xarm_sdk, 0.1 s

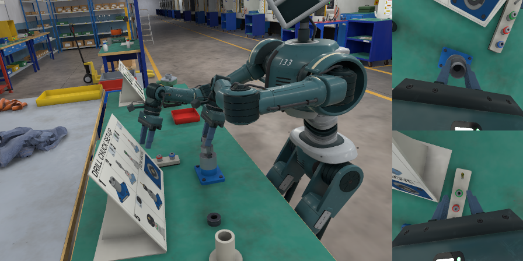R 604 -144 905, 33 13 -94, 41 -91 2, 42. L 388 -2 943, 32 4 -95, 11 -99 0, 32. Base. Camera 599 975 1406, -16 -91 -39, -98 21 -7
right.set_servo_cartesian([603.6, -143.8, 905.4, 179.0, -20.6, 24.3])
right.set_gripper_position(323)
left.set_servo_cartesian([387.8, -1.8, 943.0, -179.8, -18.6, 6.0])
left.set_gripper_position(244)
base.move(0.0, 0.0, 0.0)

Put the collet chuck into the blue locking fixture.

right.set_servo_cartesian([603.3, -143.8, 905.8, 179.0, -20.6, 24.3])
left.set_servo_cartesian([387.3, -2.6, 936.0, -179.8, -18.7, 5.9])
left.set_gripper_position(0)
base.move(-0.1, 0.1, 0.0)
